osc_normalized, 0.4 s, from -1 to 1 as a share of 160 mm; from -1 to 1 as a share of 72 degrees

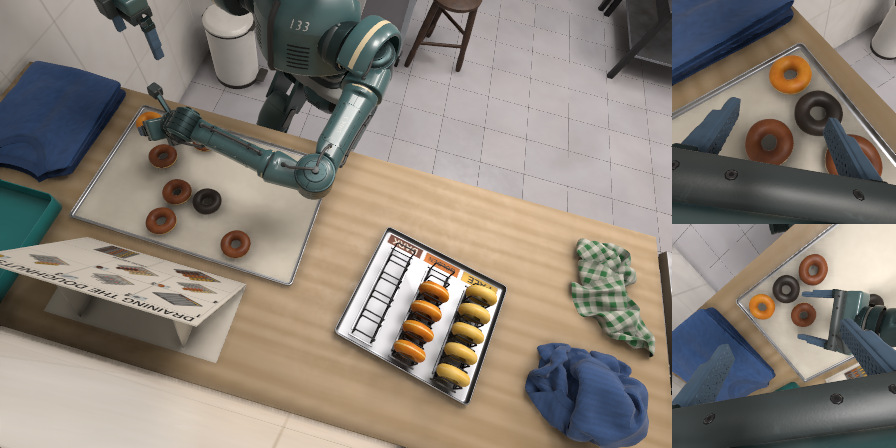R 377 -176 1107, 0 0 -100, 0 100 0, 110. L 435 -137 896, -4 -72 -69, -92 30 -26, 86. Base. Camera 701 555 1738, -37 -19 -91, -62 78 9

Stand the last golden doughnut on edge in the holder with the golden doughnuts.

[0.000, 0.000, 0.000, 0.000, 0.000, 0.000, -1.00, -0.102, -0.597, -0.147, 0.024, 0.181, 0.009, -0.57, 0.000, 0.000, 0.000]
